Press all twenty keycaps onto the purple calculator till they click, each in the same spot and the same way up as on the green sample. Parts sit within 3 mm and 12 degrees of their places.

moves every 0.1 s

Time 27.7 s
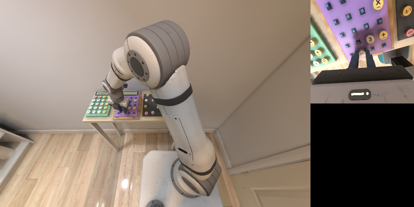C552 R449649347500600500597500477021e499528299

hold
hold
hold
hold
R500491500
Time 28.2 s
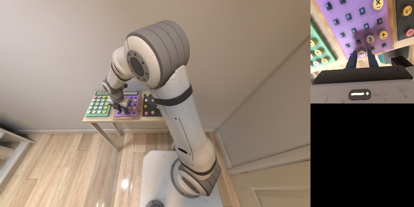C552 R449649347500600500597500477029e499528299

R502484500
R511485500
R523491501
R538496502
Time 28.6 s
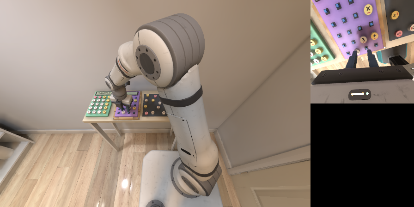C552 R456644347500600500597500477029e504525296

R549498502
R555499502
R557500503
R558500503
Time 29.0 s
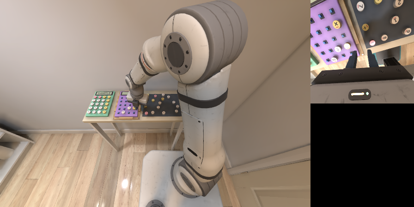C552 R476644348499600500597501477029e515521293

R558500503
R557502502501500499500
R556504502
R551510503
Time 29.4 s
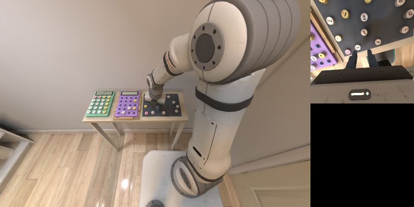C552 R502645349499600500597501477029e525518290

R542515502
R529517502
R518513501
R509507500
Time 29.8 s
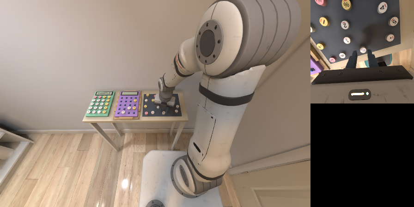C552 R513651349499600500597501477029e528519293

R503502500
hold
hold
R499507501
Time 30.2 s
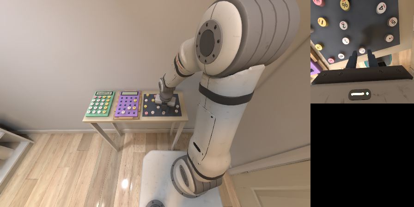C552 R513651349500600500597500477029e528519294

R499512501
R499512501
R500507500
R500503500
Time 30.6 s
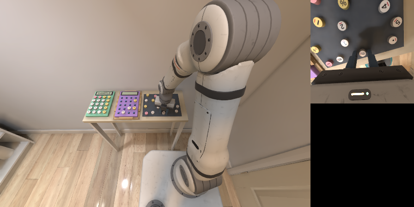C552 R513655349500600500597500477029e527520298

hold
hold
R500500500500500500480
hold
hold
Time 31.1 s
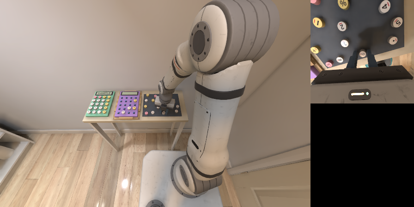C552 R513656349500600500597500477022e527521298

hold
hold
hold
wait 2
R500491500
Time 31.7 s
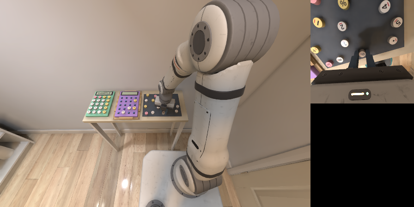C552 R513656349500600500597500477019e527521298

R499483500500498500500
R491476503500490500500
R479475507500479499500
R466479512500465499500
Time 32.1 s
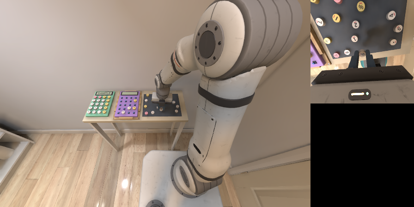C552 R507646351501600500600499498019e527519292

R457485516500455500500
R452492518499450500500
R450497519500448500500
R449500519500448501500
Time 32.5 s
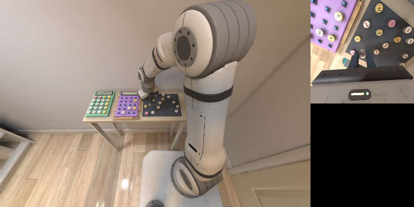C552 R490643358501600500581499558019e520521297

R449500519500448501500
R450500518500447500500
R451500518501448500500
R456502516501454501500
